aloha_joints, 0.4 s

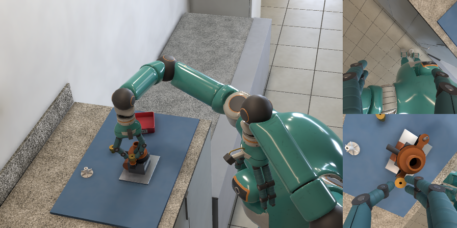R joints 80 87 -48 111 103 -101 -127, 418 -331 1055, 0 0 -100, -99 12 0, 20, tips 0 -19 145, 12 18 147, -12 17 147. L joints 138 75 -60 110 -36 116 -5, 247 177 1300, 0 0 -100, 0 -100 0, 126, tips 0 75 145, 12 -74 147, -12 -74 147. Torso joints 465. Base. Camera 763 991 2288, -28 -73 -62, -91 40 -6
[2.412, 1.302, -1.040, 1.924, -0.624, 2.018, -0.084, 1.00, 0.000, 0.075, 0.145, 0.012, -0.074, 0.147, -0.012, -0.074, 0.147, 1.403, 1.516, -0.830, 1.929, 1.800, -1.762, -2.220, 0.16, 0.000, -0.019, 0.145, 0.012, 0.018, 0.147, -0.012, 0.017, 0.147, 0.465, 0.000, 0.000, 0.000]

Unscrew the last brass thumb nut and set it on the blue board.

[2.408, 1.303, -1.042, 1.925, -0.626, 2.016, -0.086, 1.00, 0.000, 0.075, 0.145, 0.012, -0.074, 0.147, -0.012, -0.074, 0.147, 1.456, 1.532, -0.893, 1.930, 1.814, -1.745, -1.296, 0.23, 0.000, -0.023, 0.146, 0.012, 0.023, 0.147, -0.012, 0.022, 0.147, 0.465, 0.000, 0.000, 0.000]
